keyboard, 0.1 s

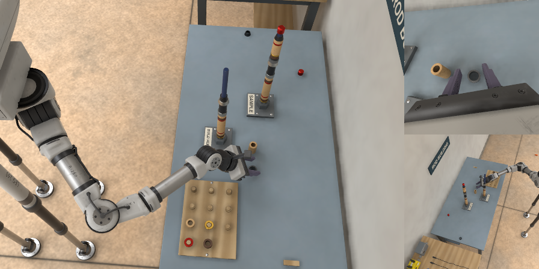R 183 1225 569, 72 67 19, 25 0 -97, 48. Base. Camera 1267, 0 87 49, 100 0 0

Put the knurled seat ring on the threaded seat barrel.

> a1 f6
